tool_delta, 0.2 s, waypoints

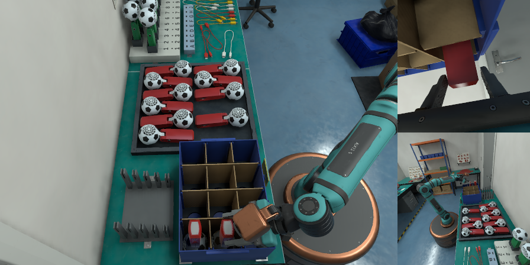R 79 799 215, -88 47 -3, 3 1 -100, 62. Base. Camera 1014, 0 83 55, 100 0 0

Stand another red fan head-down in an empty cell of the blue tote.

R481498494495498506500 B500500500
